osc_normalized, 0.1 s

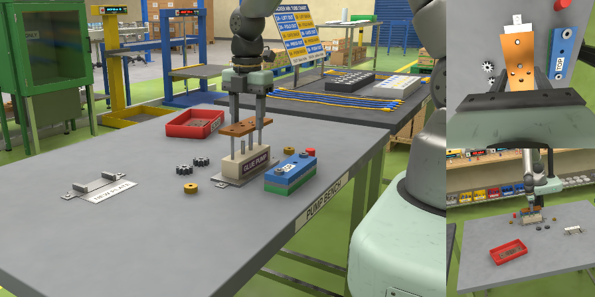R 500 -178 123, 0 0 -100, -100 1 0, 56. Base. Camera 6 637 383, 54 -78 -32, -83 -56 -1

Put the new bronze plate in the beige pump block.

[0.000, -0.001, -0.073, 0.000, 0.000, 0.000, 0.18, 0.000, 0.000, 0.000]
